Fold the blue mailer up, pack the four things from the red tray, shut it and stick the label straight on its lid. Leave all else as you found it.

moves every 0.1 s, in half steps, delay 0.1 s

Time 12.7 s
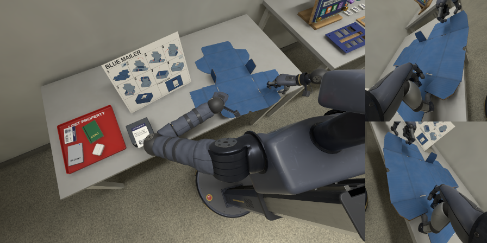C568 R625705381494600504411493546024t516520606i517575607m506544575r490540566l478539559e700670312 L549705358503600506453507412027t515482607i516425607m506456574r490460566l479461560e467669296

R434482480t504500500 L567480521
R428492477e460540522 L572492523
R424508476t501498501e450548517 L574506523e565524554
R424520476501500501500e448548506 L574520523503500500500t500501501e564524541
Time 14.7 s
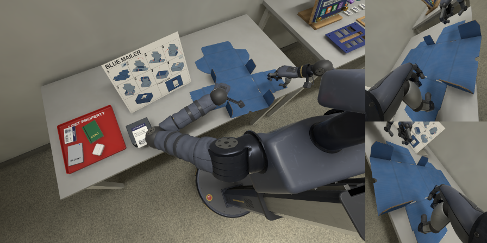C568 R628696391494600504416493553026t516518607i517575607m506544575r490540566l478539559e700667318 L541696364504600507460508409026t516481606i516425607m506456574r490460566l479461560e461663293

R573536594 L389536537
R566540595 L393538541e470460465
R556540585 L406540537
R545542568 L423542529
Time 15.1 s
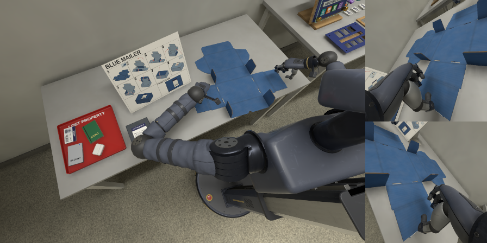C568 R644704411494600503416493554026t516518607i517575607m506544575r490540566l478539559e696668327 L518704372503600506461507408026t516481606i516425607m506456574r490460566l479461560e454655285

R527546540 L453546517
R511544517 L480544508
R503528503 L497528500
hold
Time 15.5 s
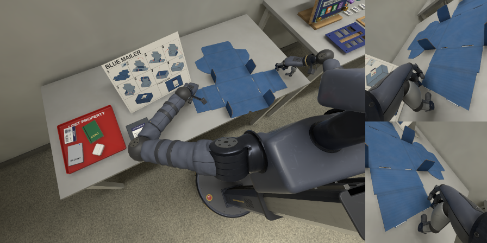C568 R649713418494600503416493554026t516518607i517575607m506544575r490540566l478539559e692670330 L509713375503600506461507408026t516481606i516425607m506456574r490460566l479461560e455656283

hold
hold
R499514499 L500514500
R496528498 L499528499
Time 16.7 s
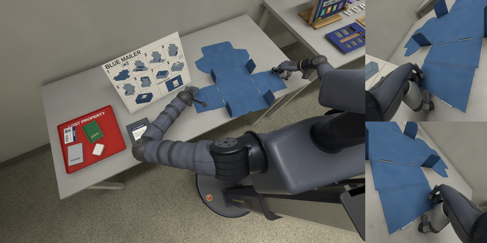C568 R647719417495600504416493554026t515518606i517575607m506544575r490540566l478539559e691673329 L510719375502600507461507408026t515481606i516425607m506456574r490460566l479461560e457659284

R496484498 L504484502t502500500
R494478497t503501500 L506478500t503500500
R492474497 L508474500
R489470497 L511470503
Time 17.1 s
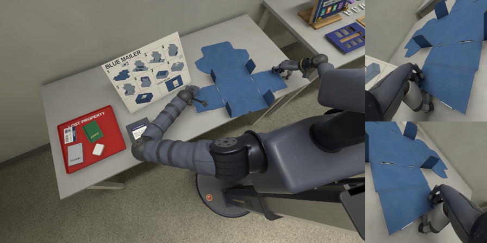C568 R646716417495600504416493554026t515518607i517575607m506544575r490540566l478539559e692671329 L511717375502600507461507408027t514482607i516425607m506456574r490460566l479461560e456658284

R483466494t504502499 L517464506t504499499
R476460492 L524458508
R466458491t505502499 L535456511t505498498
R458458488 L542456512
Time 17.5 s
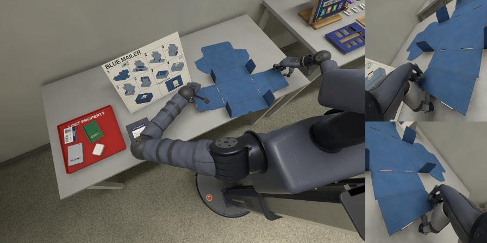C568 R643707416495600504416493554027t514517607i517575607m506544575r490540566l478539559e693669330 L514708377502600507461507408027t514483607i516425607m506456574r490460566l479461560e456657287

R449464485t506503499 L553460515t506497499
R442472483 L560468520
R435480482 L567478521t506498499
R434490480t504501500 L567488521e531518553
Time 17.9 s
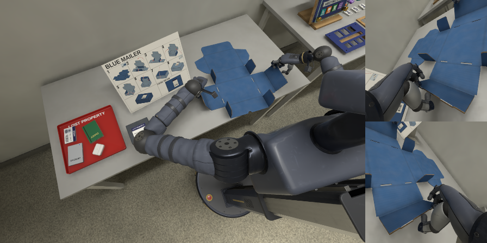C568 R632699413495600504416493554024t518520606i517575607m506544575r490540566l478539559e692669332 L525700380503600507461507408024t518480605i516425607m506456574r490460566l479461560e460659295

R437498480 L562498518t503501500
R451502483t501500500 L549502514t502501501
R492500497 L507500502t500502501
R535500511t499499501 L463498488t500502501
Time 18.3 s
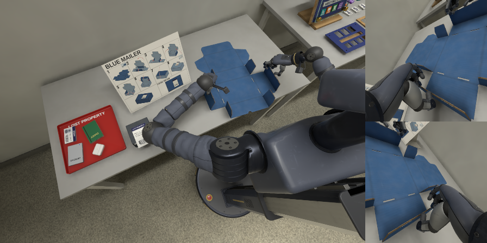C568 R623699410494600503416493554024t520520606i517575607m506544575r490540566l478539559e689671333 L535699383503600506461507408024t520480605i516425607m506456574r490460566l479461560e465662302

R566508520t498499501 L434508480t498502501
R572518523t498499501 L427520476t498501501
R567524521t498499501 L433524479t498501501
R553516518t499499501 L447516485
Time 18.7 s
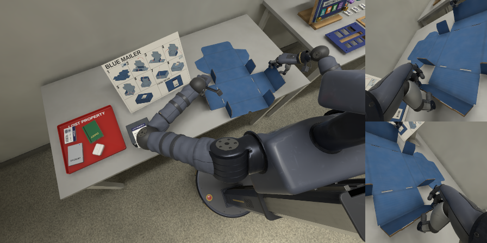C568 R635701414494600504416493554025t518519606i517575607m506544575r490540566l478539559e693669331 L521701378503600507461507408026t518482607i516425607m506456574r490460566l479461560e457657291

R525476509 L475476494t499500500
R499440499 L501442499
R490450496 L510450502
R496482498
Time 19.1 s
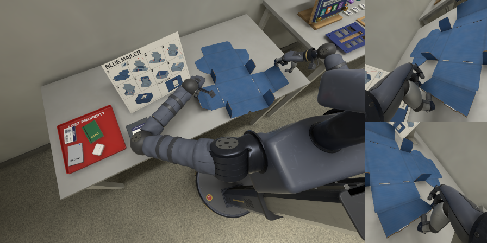C568 R639695415494600504416493554026t517518607i517575607m506544575r490540566l478539559e695665332 L518695378503600507461508408026t517482607i516425607m506456574r490460566l479461560e455654291

hold
hold
hold
Rt500498504i499503506m500500504r500500501
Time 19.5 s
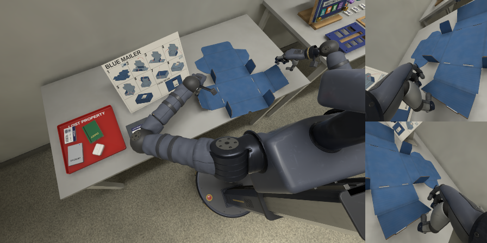C568 R639694415494600504416493554026t517518607i517575607m506544575r490540566l478539559e695665332 L518694378503600507461507408026t517482607i516425607m506456574r490460566l479461560e455654291

Rt501491512i500513515m499505522r500499514l501498505
Rt502481516i502523516m498528543r498511539l501501526
Rt498474511i504524508m498551542r495544552l497524546
Rt498480504i504512502m499550525r496566537l492560537
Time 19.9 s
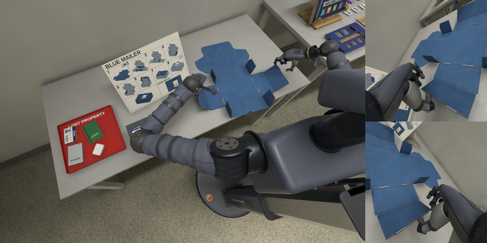C568 R639694415494600504416493554058t518504622i517596624m505559611r489544596l480537578e695665332 L518694378503600507461507408026t517482607i516425607m506456574r490460566l479461560e455654291

Ri503503500m500535506r499548515l492561514
Rt499496499i502502500m500517500r502524500l496535497
Rr502509499l500512496
Rl501504498 Li500499500
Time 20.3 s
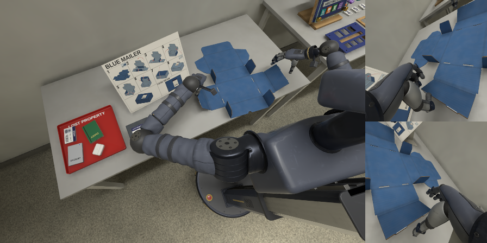C568 R639694415494600504416493554096t515488623i521605624m504605625r487603623l471599605e695665332 L518694378503600507461507408026t517482607i516425607m506456574r490460566l479461560e455654291

Rr500503499l501503498 Lt513492503i500492504m500500505r500500501
Rl500503498 Lt537474501i501468507m499489532r500500517l500501504
Rl500501499 Lt548454490i503450501m497446550r496473548l496493528
Rl500501500 Lt536441474i509450489m498403527r493421545l487459544
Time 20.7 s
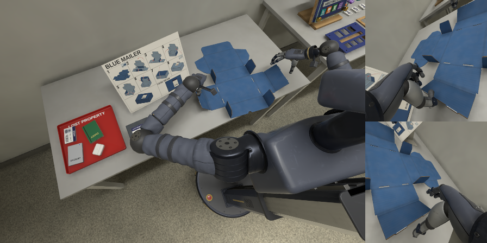C568 R639694415494600504416493554096t515487623i521606624m504606625r488607621l472604602e695665332 L518694378503600507461507408024t544467611i516402615m505452598r490461578l480462563e455654291

Rl500501500 Lt507441466i508469487m500405492r493403513l477426524
Lt490459474i507486490r497427482l483429497
Lt485479488i503493493l497457481
Lt491492495i502496495m500497496r500490490l501486488
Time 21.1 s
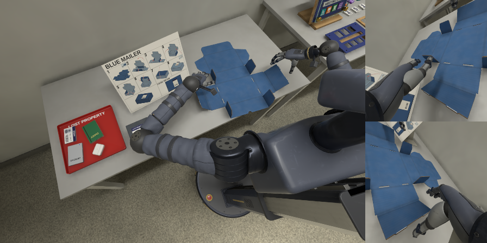C568 R639694415494600504416493554096t515487623i521606624m504606625r488607621l472605602e695665332 L518694378503600507461507408031t563400575i526360601m505348605r483361603l458387594e455654291

R500500497t500504501i500496501m500496500r500495500l500497502 L503498500t495497500m500497496l502494494
R496496487503494500500t500512501i500489501m500488500r500488500l501491505 L518498502497506503500t497499501m500498498
R493492476507488499500t500512501i500486501m500488500r500488500 L537498504496512504500m500500499
R491488464509484497500t500513500i500489500m500488500r500488500l500491504 L555496505494520506500t498500500m500501501
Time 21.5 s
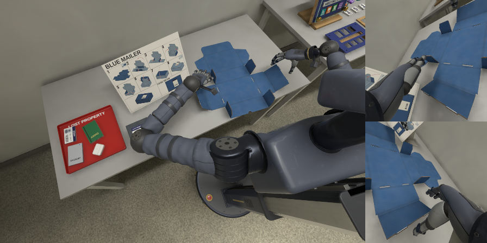C568 R639694413494600505415492552086t515496624i521597626m504598625r488598621l472599605e696665331 L520694378502600505458506409030t556396574i527357597m505345601r483356597l460377585e457655294

R488486456509482497500t500512500i500489500m500488500r500488500l500491503e515498475 L568496507490524507500
R486486450509480497500t500513500i500489500m500488500r500488500l500491502 L572494509490524507500t501500500
R486486450509478497500t500513500i500489500m500488500r500488500l500487501 L572494509491526508500
R488486450510478496500t500511500i500489500m500488500r500488500l500487500 L572494509491526508500e539496567
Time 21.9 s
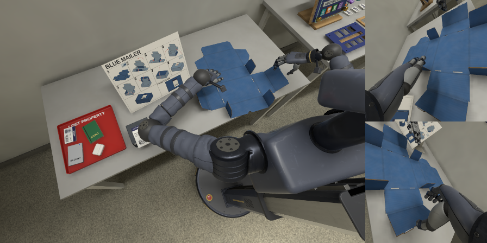C568 R636691404495599511408491539056t515511624i521582626m504583625r488583621l472586609e700664325 L534693379497600499443498418029t555396574i527357597m505346602r483356597l460377585e465656308

R488486450510478496500t500510500i500488500m500488500r500488500l500488500 L573494507491526508500
R487486452509478497500t500509500i500494500m500495500r500495500l500495500 L573494507493524507500
R487484452509478497500t500502500i500494500m500495500r500495500l500495500 L573496507491524505500
R486486450509480497500t500503500m500496500 L572496506490524507500
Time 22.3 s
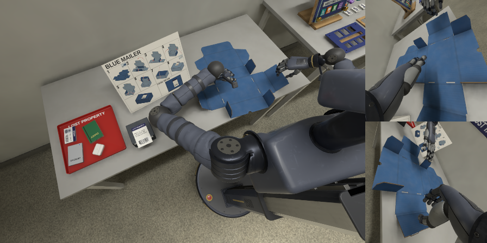C568 R633688394495598518403491523032t515524624i521570626m504571625r488571622l472573609e704661320 L550692381491599494429489430030t556396574i527357597m505346602r483356597l460377585e475655322

R486488450510480496500t500502499i500497499m500499499 L571496507491524508500
R486490450510478496500t501513497i500493498m500497499 L571506507493522507500
R484494452509476497500t500502500i500499500m500499500 L569518509493520504500
R484500452510476499500t500507499i500496500m500497500 L558534508497512503500
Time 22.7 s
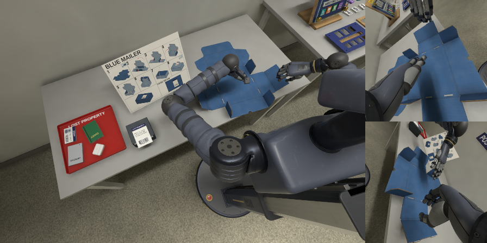C568 R630685383495597524400493507020t516531623i521564624m504567625r488568622l472570609e706660315 L565693382484598489419481444030t556396574i527357597m505346602r483356597l460377585e489655332

R481506451511478497500t499495502i500504501m500500501 L546548508499506501500
R480510453510478496500 L541558508
R480514453510478496500t500495501m500501500 L538558508
R480520456509478497500 L531562506
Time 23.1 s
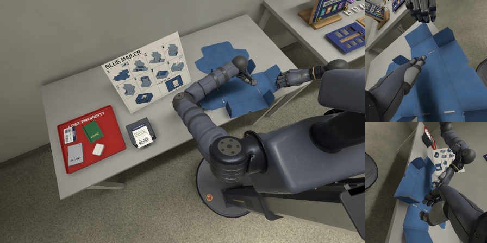C568 R626687374493595531401496489024t515527625i521567625m504567626r488568622l472570609e707661310 L575703384482598488417479448030t556396574i527357597m505346602r483356597l460377585e498659335

R480522459509480497500 L527560505
R482518464509482497500 L517554503
R487514469507484499500 L507544502
R489512477504488499500 L501532501
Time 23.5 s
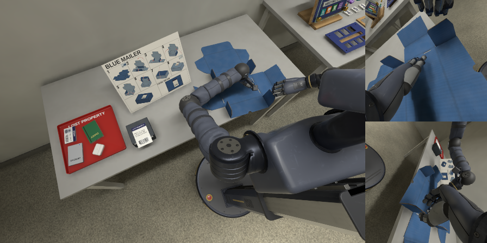C568 R622691366489593536403499475026t515526624i521567626m504567625r488568622l472570609e707662306 L579715385482598488417479448030t556396574i527357597m505346602r483356597l460377585e502664333

R492508486503492497500 L500526500e500504497
R497504494 L499520499
R500502500 Lr500501501
hold
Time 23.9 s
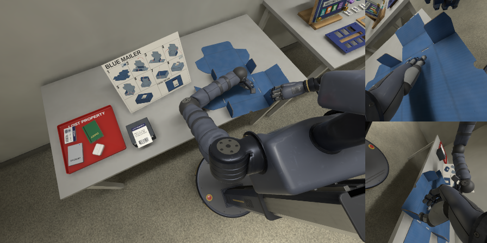C568 R620692363489592538405501470026t515526624i521567626m504567625r488568622l472570609e707662305 L580718385485598491417482448032t556396574i527357597m504342596r483355597l460377585e501665333

Lm500505507r500501502
Lm500506508
Lm500507508
R501502504 Lm500507508r499500500
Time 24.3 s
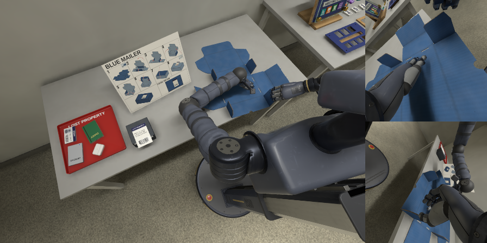C568 R620692362489592537405501470026t515526624i521567626m504567625r488568622l472570609e707662305 L580718385485599492417483448032t556396574i527357597m504342597r483355598l460377585e501665332

Lm500507508
Lm500509510
Lm500510510
Lm500510511
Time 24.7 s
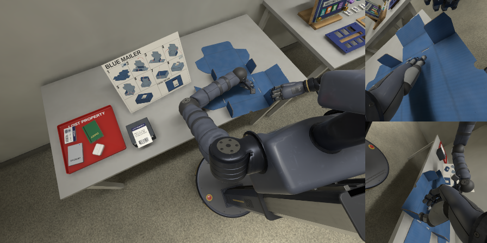C568 R621692363489592537404501470026t515526624i521567626m504567625r488568622l472570609e707662305 L580718385486599492416483448031t556396574i527357597m504343598r482355598l460377585e501665332

Lm500511512r501500500
R501516507511500506500t500506500i500495500m500496500r500495500l500495500 Lm501512513
R502546517534498512500 Lm501512513
R505558520537498512500t500505500i500494500m500495500r500495500l500495500 Lm501512513
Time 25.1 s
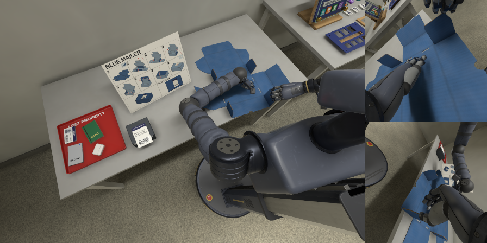C568 R621696365485587547405499470018t515530624i521564626m504564625r488564622l472567609e705665298 L580718385486599492416484448031t556396574i527357597m504344598r483355598l460377585e501665333

R502546520521500505500t500505500i500494500m500495500r500495500l500495500 Lm500511512
R497526517t500499500i500494500m500495500r500495500l500495500 Lm501511512
R497512511i500494500m500495500r500495500l500495500
Ri500494500m500495500r500495500l501495500 Lm501512513
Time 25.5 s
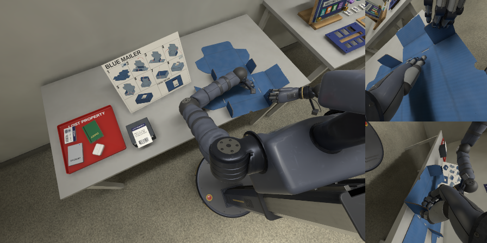C568 R621703368483582555405500470010t515532624i521557626m504558625r488558622l472561609e703668293 L580718385486599492416484448031t556396574i527357597m504344599r483355598l460377585e501665333

Ri500494500m500495500r500495500l501495500 Lm501513514
Rm500495500r500495500l500495500 Lm501514514
Rt500502500i500497499m500499500r500496500l500496500 Lm501514515
Rt501508498i500495498m500499499r500497500l500497500 Lm501515515
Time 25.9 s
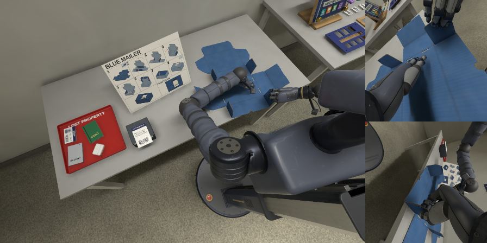C568 R621702368483582555405500470005t515531624i521551626m504553625r488552622l472554609e703668294 L581717385486599492416484448030t556396574i527357597m504345600r483355598l460377585e501665333

Rt500504500i500499500m500498500
R497496506493500498500t500501500m500500501r500498500l500498500e497504520 Lm501514514
R494490514478500494500t500506498i499496498m500499499r500496500l500496500e497500558 Lm501514514
R492484524466500491500t501513496i499492496m500498498e496496592
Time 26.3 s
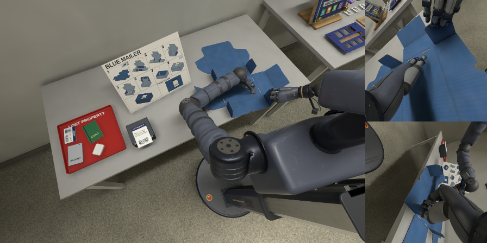C568 R620702369484586549405500470001t515534624i521550625m504552625r487550622l472551609e703669299 L581717385486599492416484447030t556396574i527357597m504345601r483355598l460377585e501665333

R492484530461500488500t502516495i499490496m500497498e491494606 Lm501515514
R491484531459500486500t501515495r501496498e478498604
R489486532459500486500t501515495i499490496m500498499
R488488534459500486500 Lm501515514
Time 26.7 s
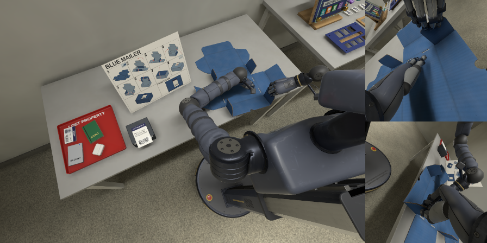C568 R619699374493597522405500469000t516536624i521549625m504550624r488548622l472549609e699668320 L581717385486599492416484448030t556396574i527357597m504346601r483355598l460377585e501665332

R489490535461500488500t500515495
R488492537458500488500r500497499 Lm502515514
R486494538456502486500
R483498543463500488500 Lm502516515
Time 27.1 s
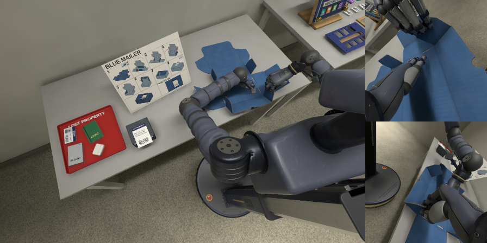C568 R617697379503600491405500470000t516536624i521549625m504550623r487548622l472549609e688669338 L581717385486599492416484448030t556396574i527357597m504346601r483355598l460377585e501665332

R482502548476500492500
R482506548489500497500
R483512546t499515495r501496498
R483518546
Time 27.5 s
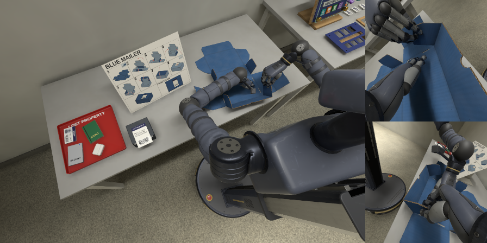C568 R614698388507598480405500469000t516536624i522550625m504550624r487546621l472549609e678669347 L581717385486599492416484447030t556396574i527357597m504346601r483355598l460377585e501665332

R485526545
R485530539
R489530532
R492524521
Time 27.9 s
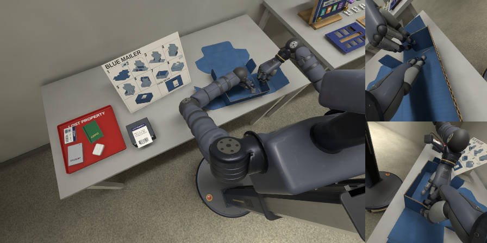C568 R612703396507598480405500470000t516537624i522550625m504551624r488544620l472549609e672670352 L581717385486599492416484447030t556396574i527357597m504346601r483355598l460377585e502665332

R497514511 Lm502517515
hold
R500504503
Lm502517515
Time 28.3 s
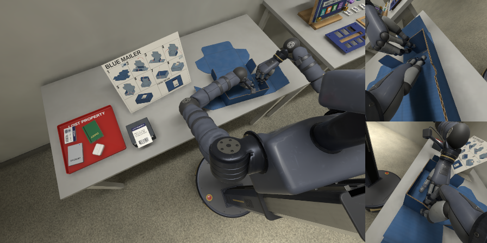C568 R612704397507598480405500470000t516537624i522550625m504551624r488544620l472549609e671670352 L581717385486599492416484447030t556396574i527357597m504347602r483355598l460377585e502665332

Rt499507498i499494498m500499500
Rt500499500i500499500m500499500 Lm502517516
Rt500499500i500501500m500501500r500502500l500502500
Rt500498500i500505501m500503500r500503500l500503500
Rt500497500i500504500m500505500r500505500l500504500
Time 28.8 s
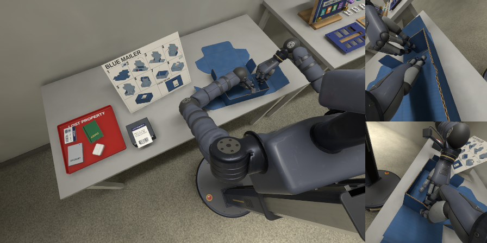C568 R612704397506598480405500470001t516534624i522550626m504551624r488545620l472550609e671670352 L581717386486599492416484447030t556396574i527357597m504346602r483355598l460377585e501665332

Rt499493499i501514500m500510500r500510500l500512500
Rt499490500i500518500m500513501r499521502l500515500
Rt499495500i499509498r500516501l500511500
Ri499507500m500506501r500510501l500508500
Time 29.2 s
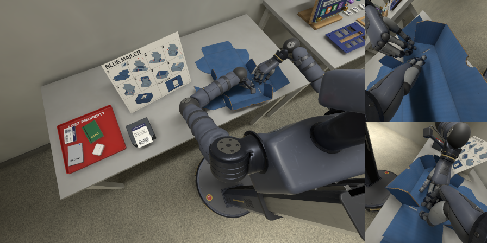C568 R612705397506598481405500469022t515526624i522564626m504563625r487562621l472564609e671670352 L581717386486599492416484447030t556396574i527357597m504347602r483355598l460377585e501665332

Ri500503500r500503500l500505500
hold
hold
hold
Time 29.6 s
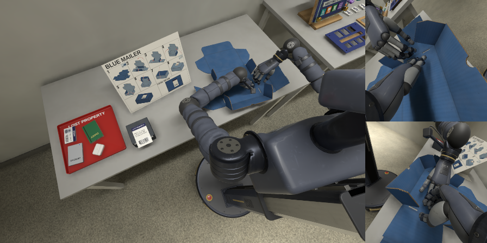C568 R612705397506598481405500469026t515526624i521567625m504567625r487567622l472570609e671670352 L581717386486599492416484447030t556396574i527357597m504347602r483355598l460377585e501665332

hold
R495498513501500501500
R489496532504500502500
R482494553508500503500
R476492570513500505500
R474494580515500505500
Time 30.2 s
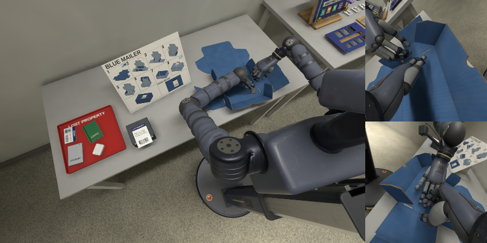C568 R608703407504599486405500470026t515526624i521568625m504567625r487567622l472570609e665667357 L581717386486599492416484447030t556396574i527357597m505347602r483355598l460377585e501665332

R473496584515500505500
R473498579514500503500
R476500570513500502500 Lm501517515
R480500558511500503500
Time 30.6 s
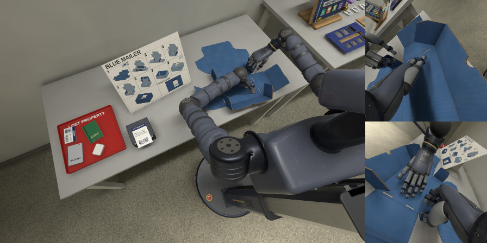C568 R603703422502600495405500470026t515526624i521568625m504567625r487567622l472570609e654661366 L581717386486599492416484447030t556396574i527357597m505347602r483355598l460377585e501665332

R486500544508500503500
R492500530507500502500
hold
R498502504
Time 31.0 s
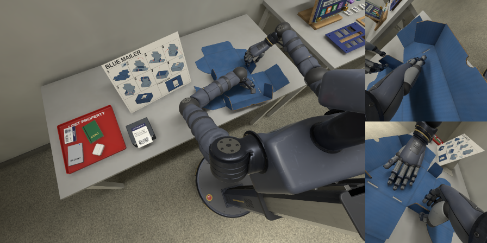C568 R601703431500600500405500469026t515526624i521568625m504567625r487568622l472570609e649658369 L581717386487599492416485447029t556396574i527357597m504347602r483355598l460377585e501665332

hold
hold
Rt500505500i500495500m500495500r500495500l500495500
hold
R500500503i500495500m500495500r500495500l500494500
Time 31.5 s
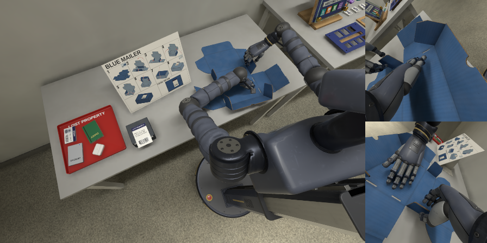C568 R601703431500600500405500469021t515529624i521565625m504564625r487565622l472567609e649658369 L581717386487599492416484448029t556396574i527357597m504347602r483355598l460377585e501665332

Rt500504500i500495500m500495500r500495500l500494500
R499500501i500495500m500495500r500495500l500494500
Rt500503500i500495500m500495500r500495500l501494500 Lm502516515
Rt500504500i500494500m500495500r500495500l501494500
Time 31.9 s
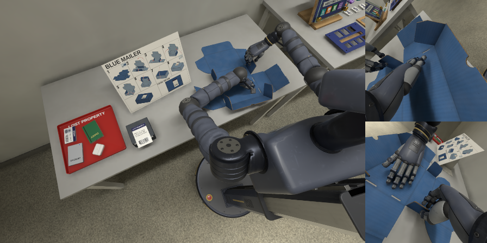C568 R601703431500600500405500469010t515533624i521559626m504558625r487559622l472560609e649658369 L581717386487599492416484448029t556396574i527357597m504347602r483355598l460377585e501665332

Rt500504500i500494500m500495500r500495500l500494500
Rt500504500i500494500m500495500r500495500
R500500500501502501500t500504500r500496500
R503498492513502505500t500505498i499496498m501498499r500494500l500495500
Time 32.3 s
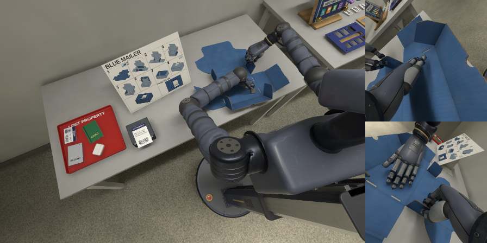C568 R601703431500600501405500470001t515536625i521553626m504553626r487553622l472553609e650658369 L581717386486599492416484447030t556396574i527357597m504346602r483355598l460377585e501665332

R506494483524500508500t502517494i499491496m501496498
R510492476532500511500t504527487i499487493m501493496r501495498 Lm501517515
R511492473534500512500t505530485i499486493m500493496r502493497
R509492472535500511500t505530486i498485493m500492496
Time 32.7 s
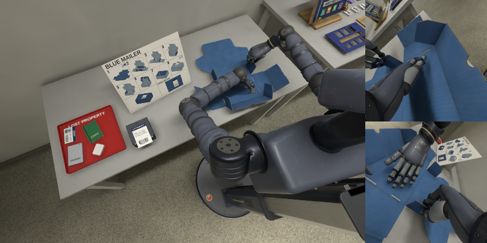C568 R602701428494598519405500470000t515538624i522551625m504551625r487551623l472549610e662667359 L581717386487599492416485448029t556396574i527357597m506347603r483355598l460377585e501665332

R508492473534500512500t504529486
R508494473527500511500r501493496 Lm498515513
R509494475517500506500r501492496
R509496475508500503500 Lm497514513
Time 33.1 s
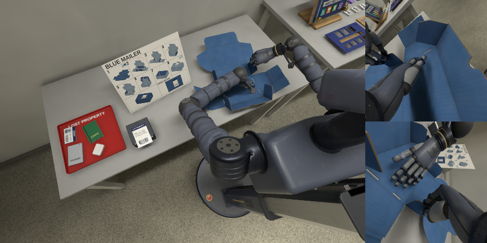C568 R603700423487591540405500470000t515538624i521551625m503551625r487550623l472548609e672672349 L581717385487599493416485448029t556396574i527357597m507348604r483355598l460377585e501665332

R509498472 Lm496514513
R511502468
R512508461 Lm494513512
R514516459
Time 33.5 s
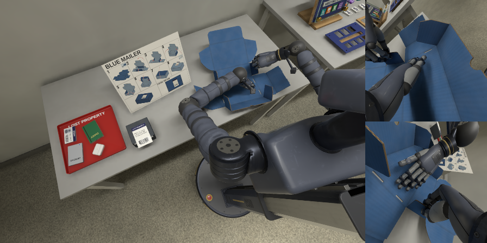C568 R605699417486589543405500470000t514538624i521550625m503550625r486549622l472548609e677673344 L581717385487599493415485449029t556396574i527357597m509348604r483355598l460377585e501665332

R514524459 Lm493512511
R514532462
R514540465 Lm492511511
R513546471t508530486m501494497 Lm491511510
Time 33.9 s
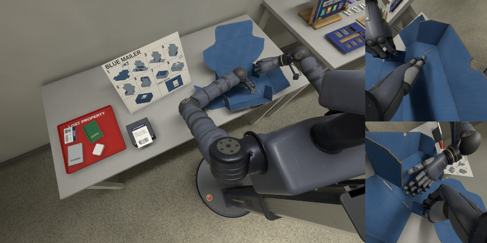C568 R607702409486589544405500470000t512538624i521551625m503550625r486549622l472548609e682674337 L581717385487599492415485449029t556396574i527357597m508348603r483355598l460377585e501665332

R512548478 Lm491511510
R509538492t509529486l501499499 Lm491512510
R506526503 Lm491511510
hold
